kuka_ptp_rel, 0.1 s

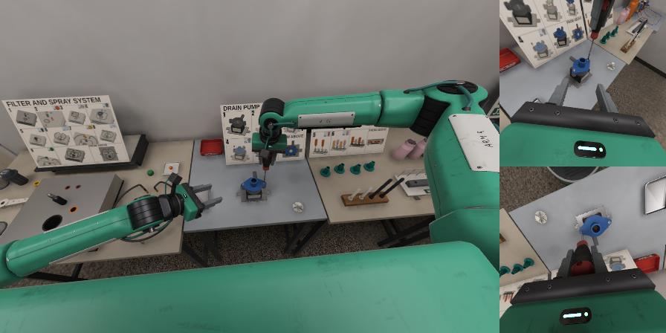R joints 89 33 -102 106 -95 77 -97, 543 -109 1097, 1 0 -100, 16 99 1, 33. L joints 32 58 -68 133 -155 31 29, 438 90 1074, 48 -72 -50, -83 -56 1, 55. Torso joints 838. Base. Head -5 53. Camera 129 -6 1621, 60 -6 -80, -9 -100 0

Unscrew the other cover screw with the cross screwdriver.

R: PTP_REL {A1 0.14, A2 -0.21, A3 -0.17, A4 0.13, A5 -0.02, A6 0.04, A7 -11.89}
R: GRIP(0.0)
